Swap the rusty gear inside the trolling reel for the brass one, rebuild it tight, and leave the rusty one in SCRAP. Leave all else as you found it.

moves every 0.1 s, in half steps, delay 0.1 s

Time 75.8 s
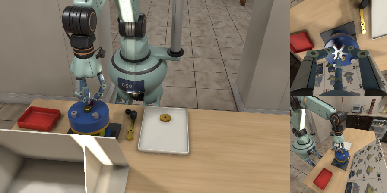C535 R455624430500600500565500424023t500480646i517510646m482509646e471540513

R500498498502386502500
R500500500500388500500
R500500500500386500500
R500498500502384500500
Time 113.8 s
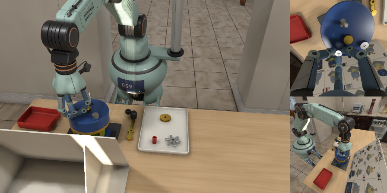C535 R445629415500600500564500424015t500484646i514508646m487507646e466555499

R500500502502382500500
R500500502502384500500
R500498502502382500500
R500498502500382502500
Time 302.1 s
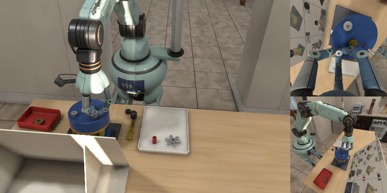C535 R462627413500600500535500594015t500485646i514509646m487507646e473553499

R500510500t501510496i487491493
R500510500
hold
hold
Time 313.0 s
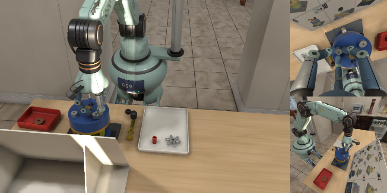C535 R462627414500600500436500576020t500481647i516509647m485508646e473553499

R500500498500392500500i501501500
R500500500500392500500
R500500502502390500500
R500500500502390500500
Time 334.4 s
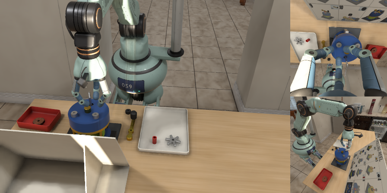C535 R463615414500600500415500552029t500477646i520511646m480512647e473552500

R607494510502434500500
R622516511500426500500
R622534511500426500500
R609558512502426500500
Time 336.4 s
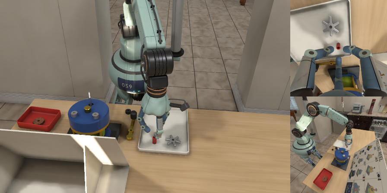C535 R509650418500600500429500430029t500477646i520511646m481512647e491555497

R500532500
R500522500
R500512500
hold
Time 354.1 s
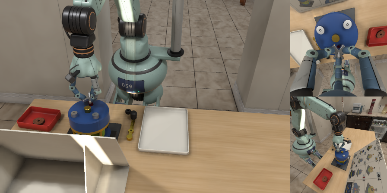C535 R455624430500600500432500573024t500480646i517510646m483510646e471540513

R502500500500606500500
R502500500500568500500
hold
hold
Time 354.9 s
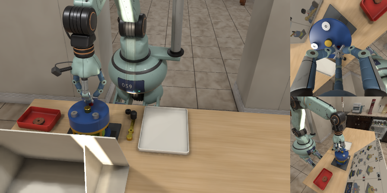C535 R455624430500600500498500600024t500480646i517510646m483510645e471540513

R500490500t500502499i497498499m503498499
R502482500500496500500t500499500i501501500m499501500
R500480500500478500500t500497500i503502500m497502500
R500492500500452500500
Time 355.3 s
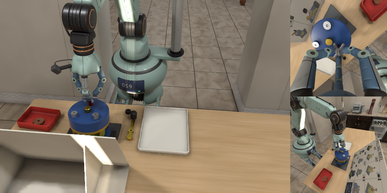C535 R455621430500600500494500600023t500481645i517510645m483510645e471540513

R500498500502422500500t500496501i504502501m496502501
R500500500502396500500t500497501
R500500500500386500500i502501501m498501501
R500500500500386500500t500498500
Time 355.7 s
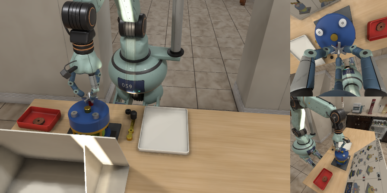C535 R455621430500600500436500576033t500476647i521512646m479512646e471540513

R500500500502386500500
R500500500502384500500
R500500500502384500500i501500500
R500500500502386500500
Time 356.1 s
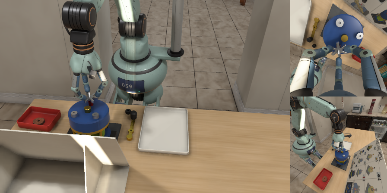C535 R455621430500600500400500500035t500474646i522513647m478513647e471540513

R500500500500386500500
R500500500500386498500
R500500500502384500500
R500500498502386500500
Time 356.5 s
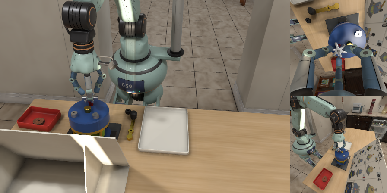C535 R455620430500600500436500423035t500474646i522513647m478513647e471540514

R500500500502384500500
R498500500502384500500
R500500500500384500500
R500500500500384500500
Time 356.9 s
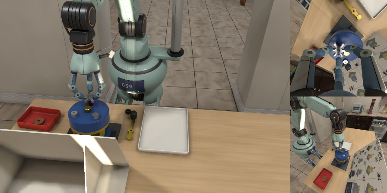C535 R455620430500600500518500402035t500474646i522513647m478513647e471540513

R500500500502386500500
R500500500502386500500
R500500500500386500500
R500500500500384500500
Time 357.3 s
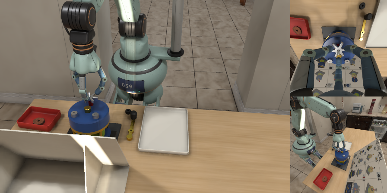C535 R455621430500600500587500451035t500474646i522513647m478513647e471540513

R500500500502384500500
R500500500502388500500
R500502500500412500500
R500504500500436500500
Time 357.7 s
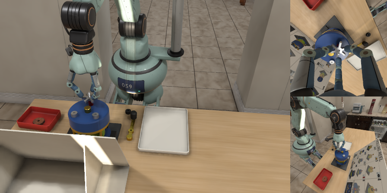C535 R455621430500600500595500532035t500474646i522513647m478513647e471540513

R500512500500466500500
R500518500
R500514500
R500504500500500500500
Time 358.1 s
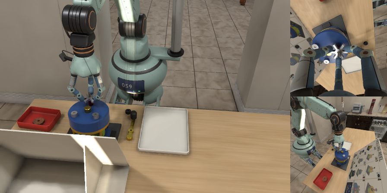C535 R455623430500600500586500551035t500474646i522513647m478513647e471540513

hold
hold
R500500500500518500500t500505500i495498500m504497500
R500502500500538500500
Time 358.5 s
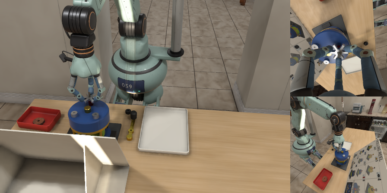C535 R455623430500600500587500550035t500474646i522513647m478513647e471540513

R500502500500560500500i495498500m504497500
R500500500500580500500i495497500m505497500
R500500500498598500500t500499500i494497500m505497500
R500500500498608500500t500501500i497499499m502499499
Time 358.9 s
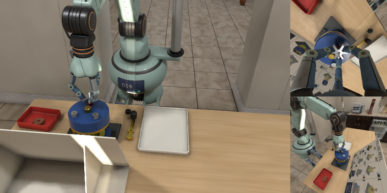C535 R455623430500600500600500501028t500478647i519510648m481511648e471540513

R500500500500612500500t500506498i493497496m506496496
R500502500500616500500t500510497i488494494m511494494
R500500500500612500500t500511496i486493493m514492493
R500500500500614500500i486493493
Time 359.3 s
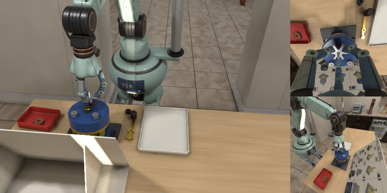C535 R455624430500600500567500426025t500479647i518510647m483510647e471540513

R500500500498614500500
R500498500498612500500
R500498500500614500500
R500500500500616500500
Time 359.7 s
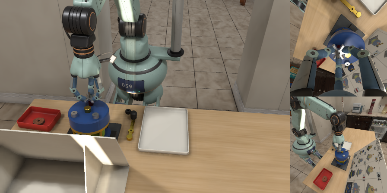C535 R455624430500600500487500401024t500480646i517509647m483510647e471540513

R500500500498612500500
R500498500498614500500
R502498500498614500500
R502500500498614500500
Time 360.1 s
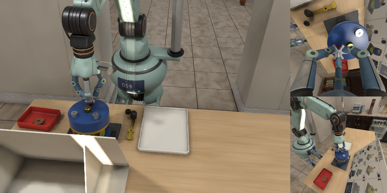C535 R455624430500600500416500446024t500480646i517509647m483510647e471540513

R500498500498612500500
R500498500500612500500
R500500500500614500500
R500500500498616500500
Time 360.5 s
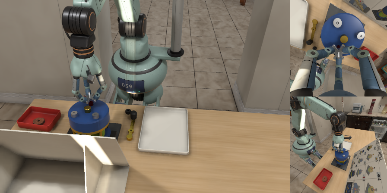C535 R455624430500600500404500528024t500480646i517510647m483510647e471540513

R502498500498614502500
R502498500500612500500
R500500500500614500500
R500500500498608500500
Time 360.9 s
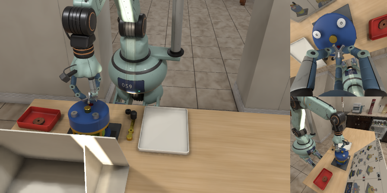C535 R455624430501600500459500591023t500480646i517510647m483510647e471540513

R500498500498566502500
R500498500500522500500
hold
hold
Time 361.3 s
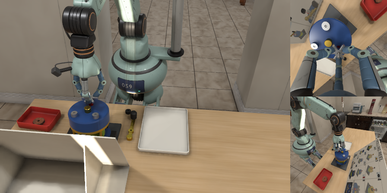C535 R455624430500600500499500600023t500480646i517510647m483510647e471540513

Rt500506497i491495496m509496496
hold
R500494500t500503499i495498498m505498498
R500484500t500501500i499500500m500499500
R500480500500488500500t500498500i502501500m498501500
R500484500500466500500t500496500i504502500m496502500
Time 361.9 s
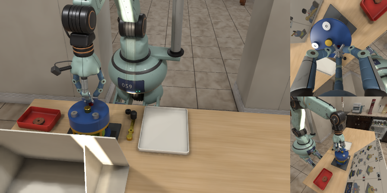C535 R455622430500600500497500600023t500480646i517510647m483510647e471540513

R500496500500436500500t500494500i505503500m495503500
R500500500502406500500m496502500
R500500500502392500500
R500500500500386500500
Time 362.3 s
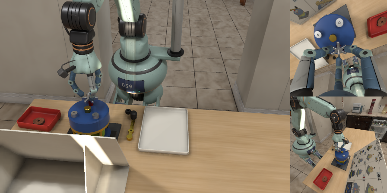C535 R455621430500600500445500583035t500475646i522513647m478513647e471540513

R500500500500384500500
R500500500500384500500
R500502500502384500500
R500500500502384500500
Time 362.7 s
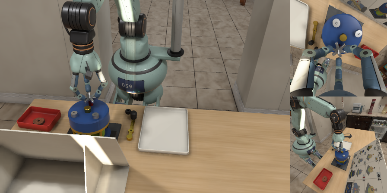C535 R455621430500600500402500522036t500474646i522513647m478513647e471540513

R500500500500384500500
R500500500500386500500
R500500500502384500500
R500500500502384500500
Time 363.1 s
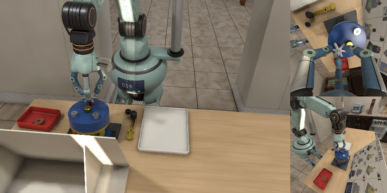C535 R455621430500600500427500431036t500474646i522513647m478513647e471540514

R500500500502384500500
R500500500500384500500
R500500500500386500500
R500500500502384500500
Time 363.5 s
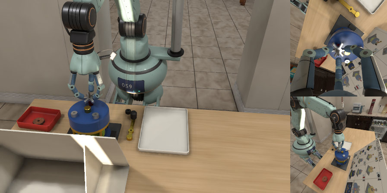C535 R455621430500600500507500400036t500474646i522513647m478513647e471540513

R500500500502384500500
R500500500502384500500
R500500500500386500500
R500500500500386500500
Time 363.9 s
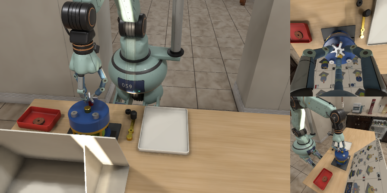C535 R455621430500600500581500442036t500474646i522513647m478513647e471540513

R500500500502384500500
R500500500502384500500
R500502500500400500500
R500502500500424500500
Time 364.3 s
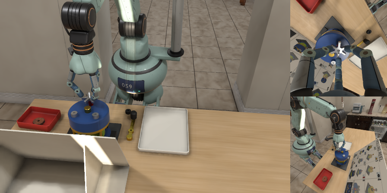C535 R455621430500600500599500515036t500474646i522513647m478513647e471540513

R500506500500450500500
R500516500
R500518500500496500500
hold
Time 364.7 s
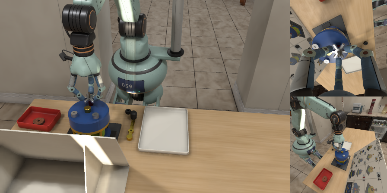C535 R455623430500600500586500551036t500474646i522513647m478513647e471540513

hold
hold
R500500500500518500500t500504500i495497500m505497500
R500500500500538500500
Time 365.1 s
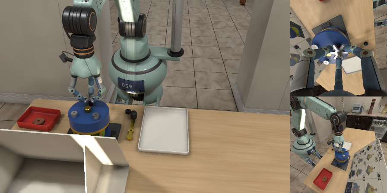C535 R455624430500600500587500550035t500474646i522513647m478513647e471540513

R500500500500560500500t500504501
R500500500498580500500t500505500i494497499m505497499
R500500500498596500500t500505500i494497499m506497499
R500500500500608500500t500502499i497499499m502498499
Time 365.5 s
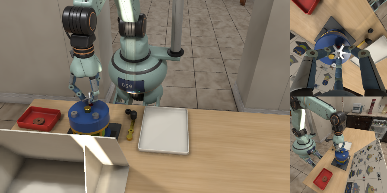C535 R455624430500600500600500501027t500478647i519510648m481511647e471540513

R500502500500612500500t500506497i492496496m507496496
R500502500500614500500t500509496i488494494m512493494
R500500500498614500500t500511495i486492493m514492493
R500500500498616500500
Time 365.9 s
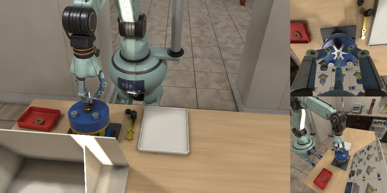C535 R455624430500600500567500426025t500479647i518510647m483510647e471540513

R500500500500614500500
R500500500500614500500
R500500500498612500500
R502498500498612500500
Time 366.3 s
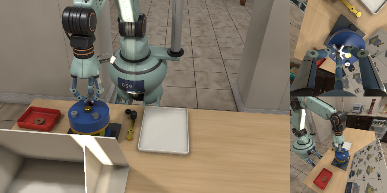C535 R455624430500600500487500401024t500480646i518509647m483510646e471541513

R502498500498614500500
R500500500498616500500
R500500500500616500500
R500500500500614500500
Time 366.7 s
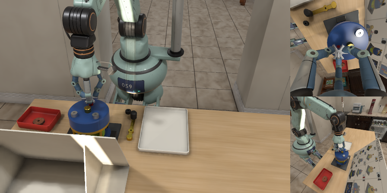C535 R455624430500600500416500446024t500480646i518509647m483510646e471540513

R502500500498614500500
R502500500498612500500
R500500500498614500500
R500500500498616500500
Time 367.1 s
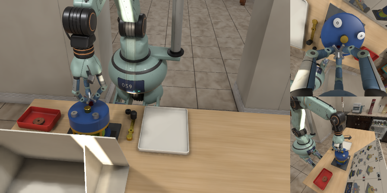C535 R455624430500600500404500528023t500480646i517509647m483510646e471540513

R500500500500614500500
R500500500500614500500
R500500500498614500500
R500500500498608500500
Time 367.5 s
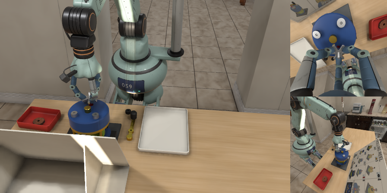C535 R455624430500600500459500591023t500480646i518509647m483510646e471540513

R500498500500566500500
R500498500500524500500
hold
hold
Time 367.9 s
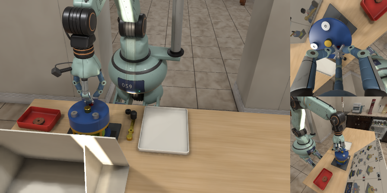C535 R455624430500600500499500600023t500480646i518509647m484510646e471540513

R500490500t500507497i489495495m509494495
R500480500500496500500t500502499i496498499m503498499
R500480500500476500500t500499500i501500500m499501500
R500488500500452502500t500495501i505502501m496502501
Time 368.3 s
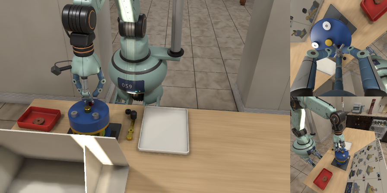C535 R455622430500600500495500600019t500482645i515509646m485509646e471540513

R500498498502422502500t500493501i508504501m493504501
R500500500502398500500i505504500
R500500500502386500500t500497500m496502500
R500500500502384500500
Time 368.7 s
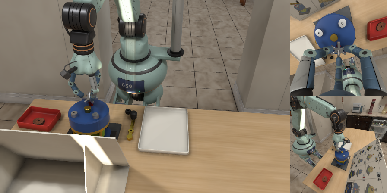C535 R455621430500600500436500577033t500475646i522512647m479513647e471540513

R500502500502384500500
R500500500502384498500
R500500500500384498500
R500500500500384500500
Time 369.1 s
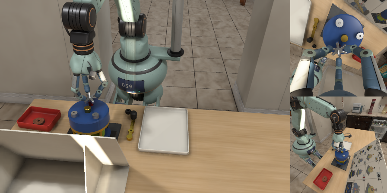C535 R455621430500600500400500500035t500474646i522513647m478513647e471540513

R500500500502386500500
R500500500502384500500
R500500500502384500500
R500500500500386500500
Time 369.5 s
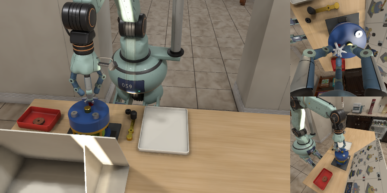C535 R455621430500600500436500423036t500474646i522513647m478513647e471540513

R500500500500384500500
R500500500502382500500
R500500500502384500500
R500500500502384500500
